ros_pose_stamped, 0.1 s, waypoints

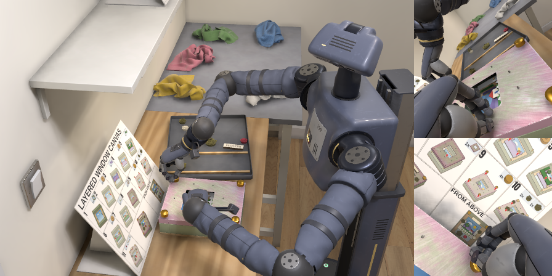R 549 -131 84, 1 0 -100, 98 -18 1, 0, tips 29 49 118, 23 55 125, 6 56 124, -10 43 56, -22 42 51. L 470 55 86, -2 -27 -96, 8 96 -27, 1, tips 16 -41 124, 23 -57 126, 6 -56 126, -10 -40 67, -22 -39 60. Base. Camera 554 1149 1165, -8 -81 -59, -99 11 -2
right_pose: {position: {x: 0.5491, y: -0.1310, z: 0.0836}, orientation: {x: 0.768, y: 0.641, z: 0.002, w: 0.003}}
right_gripper: {position: 0.0000}
right_thumb: {thumb_x: 0.0286, thumb_y: 0.0485, thumb_z: 0.1184}
right_index: {index_x: 0.0232, index_y: 0.0547, index_z: 0.1246}
right_middle: {middle_x: 0.0058, middle_y: 0.0563, middle_z: 0.1239}
right_ring: {ring_x: -0.0100, ring_y: 0.0432, ring_z: 0.0558}
right_little: {little_x: -0.0217, little_y: 0.0417, little_z: 0.0512}
left_pose: {position: {x: 0.4701, y: 0.0554, z: 0.0856}, orientation: {x: -0.041, y: -0.990, z: 0.135, w: 0.002}}
left_gripper: {position: 0.0006}
left_thumb: {thumb_x: 0.0163, thumb_y: -0.0408, thumb_z: 0.1244}
left_index: {index_x: 0.0233, index_y: -0.0566, index_z: 0.1256}
left_middle: {middle_x: 0.0063, middle_y: -0.0562, middle_z: 0.1256}
left_ring: {ring_x: -0.0098, ring_y: -0.0402, ring_z: 0.0665}
left_little: {little_x: -0.0216, little_y: -0.0394, little_z: 0.0596}
base: {forward: 0.0000, left: 0.0000, turn_left: 0.000}

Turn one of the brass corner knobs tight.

right_pose: {position: {x: 0.5476, y: -0.1305, z: 0.0822}, orientation: {x: 0.765, y: 0.644, z: 0.000, w: -0.002}}
right_gripper: {position: 0.0012}
right_thumb: {thumb_x: 0.0181, thumb_y: 0.0435, thumb_z: 0.1214}
right_index: {index_x: 0.0226, index_y: 0.0512, index_z: 0.1236}
right_middle: {middle_x: 0.0058, middle_y: 0.0528, middle_z: 0.1230}
right_ring: {ring_x: -0.0101, ring_y: 0.0435, ring_z: 0.0556}
right_little: {little_x: -0.0210, little_y: 0.0408, little_z: 0.0521}
left_pose: {position: {x: 0.4681, y: 0.0568, z: 0.0704}, orientation: {x: -0.040, y: -0.991, z: 0.128, w: 0.008}}
left_gripper: {position: 0.0227}
left_thumb: {thumb_x: 0.0143, thumb_y: -0.0197, thumb_z: 0.1279}
left_index: {index_x: 0.0229, index_y: -0.0561, index_z: 0.1254}
left_ring: {ring_x: -0.0099, ring_y: -0.0402, ring_z: 0.0669}
left_little: {little_x: -0.0212, little_y: -0.0396, little_z: 0.0597}
base: {forward: -0.0001, left: 0.0000, turn_left: 0.000}
